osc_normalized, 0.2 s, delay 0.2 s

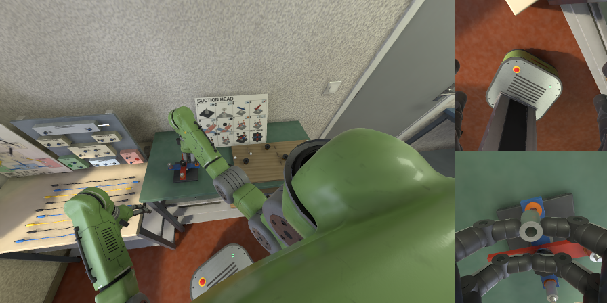R 563 -161 121, -1 0 -100, -77 64 0, 12, tips 18 -14 130, 18 14 130, -18 6 130, -18 -6 130. L 436 191 70, 0 0 -100, 48 -88 0, 126, tips 18 74 147, 18 -74 147, -18 -74 147, -18 74 147. Base. Head -35 52. Camera 96 -43 744, 51 -36 -79, -57 -82 0

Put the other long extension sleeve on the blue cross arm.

[0.000, 0.000, 0.000, 0.000, 0.000, 0.000, 1.00, 0.000, 0.000, 0.000, 0.000, 0.000, 0.000, 0.000, 0.000, 0.000, 0.000, 0.000, 0.000, 0.000, 0.000, 0.000, 0.000, 0.000, 0.000, -1.00, 0.000, 0.000, 0.000, 0.000, 0.000, 0.000, 0.000, 0.000, 0.000, 0.000, 0.000, 0.000, 0.000, 0.000, 0.000, 0.000, 0.000]
